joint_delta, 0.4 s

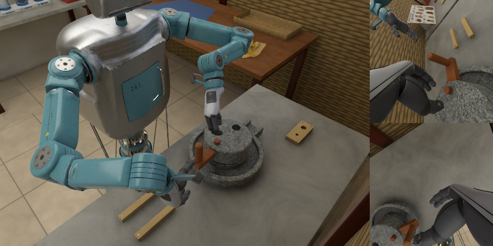R joints 77 45 -47 76 96 -105 110, 537 -238 268, -16 89 -43, 8 -42 -90, 77, tips 15 1 124, 21 92 125, 4 93 125. L joints 84 33 -79 122 51 -71 18, 464 31 208, 32 14 -94, -41 91 -1, 35, tips 15 -22 124, 21 -72 125, 4 -72 125. Torso joints 292. Base. Camera 788 -561 863, -45 57 -69, 79 61 -1

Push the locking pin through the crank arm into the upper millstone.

R500500500500500500500499t500501500i500500500m500500500 L561647570601648483454525t500513500i500488500m500487500 B500500500
